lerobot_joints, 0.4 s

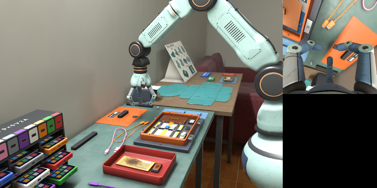R joints 11 25 95 3 49 -11, 491 -93 72, 0 0 -100, 100 -1 0, 40, tips 0 -28 133, 24 14 133, -24 14 133. Torso joints 192. Base. Camera 43 994 445, 37 -89 -26, -93 -37 -3
{"j1.pos": 10.6, "j2.pos": 25.2, "j3.pos": 94.9, "j4.pos": 2.7, "j5.pos": 49.5, "j6.pos": -11.4, "grip.pos": 28, "thumb_x.pos": 0.0, "thumb_y.pos": -28.4, "thumb_z.pos": 132.6, "index_x.pos": 24.2, "index_y.pos": 13.9, "index_z.pos": 132.8, "middle_x.pos": -24.2, "middle_y.pos": 13.9, "middle_z.pos": 132.8, "t1.pos": 191.7, "forward.pos": 0.0, "left.pos": 0.0, "turn_left.pos": 0.0}

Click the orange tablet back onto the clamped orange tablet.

{"j1.pos": 10.3, "j2.pos": 38.2, "j3.pos": 71.3, "j4.pos": 2.3, "j5.pos": 59.6, "j6.pos": -11.1, "grip.pos": 28, "thumb_x.pos": 0.0, "thumb_y.pos": -28.4, "thumb_z.pos": 132.7, "index_x.pos": 23.8, "index_y.pos": 13.6, "index_z.pos": 132.7, "middle_x.pos": -23.8, "middle_y.pos": 13.5, "middle_z.pos": 132.8, "t1.pos": 191.7, "forward.pos": -0.1, "left.pos": 0.0, "turn_left.pos": 0.0}
